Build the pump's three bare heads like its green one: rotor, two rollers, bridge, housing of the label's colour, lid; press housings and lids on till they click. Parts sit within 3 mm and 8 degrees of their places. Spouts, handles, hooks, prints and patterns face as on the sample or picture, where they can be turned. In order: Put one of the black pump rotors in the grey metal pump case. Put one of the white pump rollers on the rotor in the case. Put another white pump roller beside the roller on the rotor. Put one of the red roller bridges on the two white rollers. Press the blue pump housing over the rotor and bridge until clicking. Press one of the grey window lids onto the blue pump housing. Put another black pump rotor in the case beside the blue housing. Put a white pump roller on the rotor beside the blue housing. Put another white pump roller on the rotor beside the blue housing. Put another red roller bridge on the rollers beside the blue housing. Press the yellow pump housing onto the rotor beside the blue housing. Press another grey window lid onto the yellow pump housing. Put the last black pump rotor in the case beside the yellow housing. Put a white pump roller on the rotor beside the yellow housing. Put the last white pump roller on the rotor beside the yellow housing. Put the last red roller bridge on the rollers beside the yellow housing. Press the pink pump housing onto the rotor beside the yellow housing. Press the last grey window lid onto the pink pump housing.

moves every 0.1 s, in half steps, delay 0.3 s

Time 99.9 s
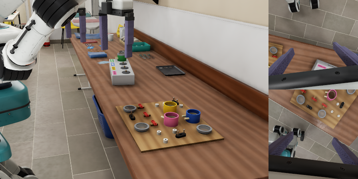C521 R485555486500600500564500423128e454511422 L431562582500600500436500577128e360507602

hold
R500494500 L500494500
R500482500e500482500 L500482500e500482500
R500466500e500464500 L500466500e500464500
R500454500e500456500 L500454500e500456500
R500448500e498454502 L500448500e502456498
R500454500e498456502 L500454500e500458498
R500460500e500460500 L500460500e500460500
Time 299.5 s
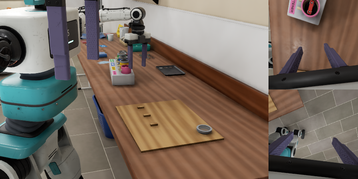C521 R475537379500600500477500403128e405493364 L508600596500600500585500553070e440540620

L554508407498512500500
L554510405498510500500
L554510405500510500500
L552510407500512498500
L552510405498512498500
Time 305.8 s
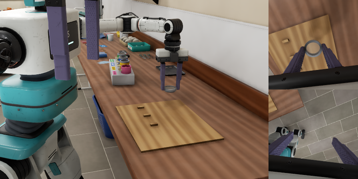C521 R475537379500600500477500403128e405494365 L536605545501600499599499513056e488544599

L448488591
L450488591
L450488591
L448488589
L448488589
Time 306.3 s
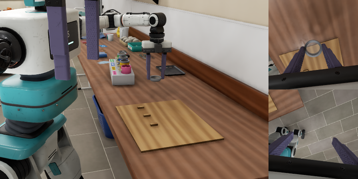C521 R475537379500600500477500403128e405494365 L523602568501600499599499513056e464542615

L450488591
L450488591e418498510
L448488591e422506506
L448488591e428500498
L450488591e434500498
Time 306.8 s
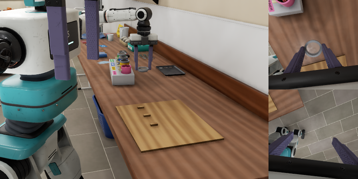C521 R475537379500600500477500403128e405494365 L509599593500600499599500513056e439540620

L450488591
L450490589
L452498583
L460508571
L477518543
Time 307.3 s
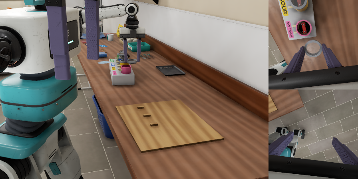C521 R475537379500600500477500403128e405494364 L495595619500600499599500513056e421541619

L492522516
L498516502
hold
hold
hold
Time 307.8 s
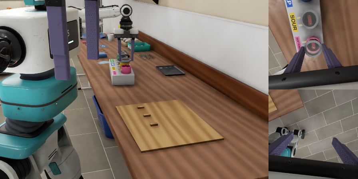C521 R475537379500600500477500403128e405494364 L490599629500600500599500513056e416540618

L502512500
L502524500
L502528500
L500528500
L500524500e498508500
L500522500
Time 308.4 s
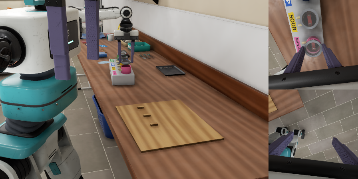C521 R475537379500600500477500403128e405494364 L490603629500600500599500513056e416540618

L500524500
L500530500
hold
hold
L500516500
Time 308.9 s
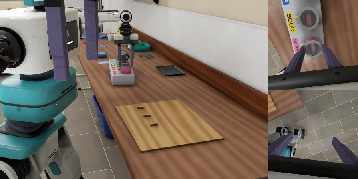C521 R474537378500600500477500403128e405494365 L490606629501600500599499514056e415541618

L500502500
L500500500
hold
hold
hold
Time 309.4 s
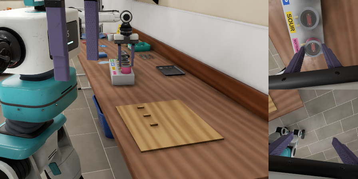C521 R475537379500600500477500403128e405494365 L490606629500600500599500514056e415541618

L500500500498500500510
hold
hold
hold
hold
hold
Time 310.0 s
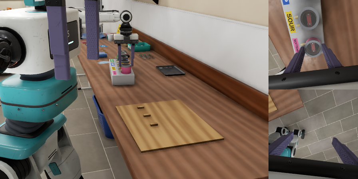C521 R475536379500600500477500403128e405494365 L490606629500600500599500514056e415541618

hold
hold
L500488498
L500474498500500500540
L498452498500500500540
L496432494500500500540
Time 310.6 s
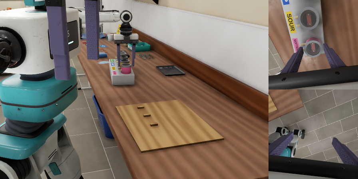C521 R475536379500600500477500403128e405494365 L490606629500600499599500514066e415541618

L490418484500500502540e502480500
L483412474500500502540e490454494
L479422465500500500523e480442489
L475436461e478452487
L481456470e482462488
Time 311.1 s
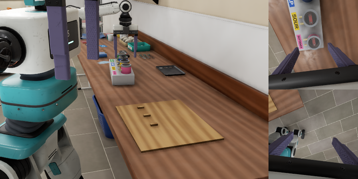C521 R475536379500600500477500403128e405494364 L488588626500600499599500514106e414535618

L488476482e490476492
L496490490e494490496
hold
L500500500
hold
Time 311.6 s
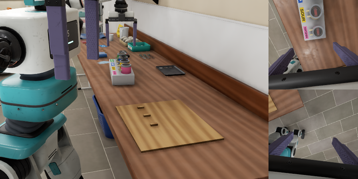C521 R475537379500600500477500403128e405494365 L483575619500600500599500514128e410526615

hold
hold
hold
hold
hold
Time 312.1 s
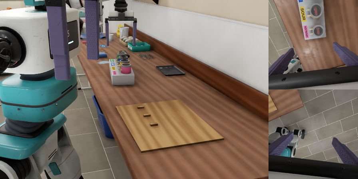C521 R475536379500600500477500403128e405494365 L483575619500600499599500514128e410526615

hold
hold
hold
hold
hold
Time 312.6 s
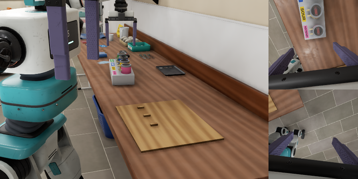C521 R475536379500600500477500403128e405494365 L483575619500600499599500514128e410526615

done
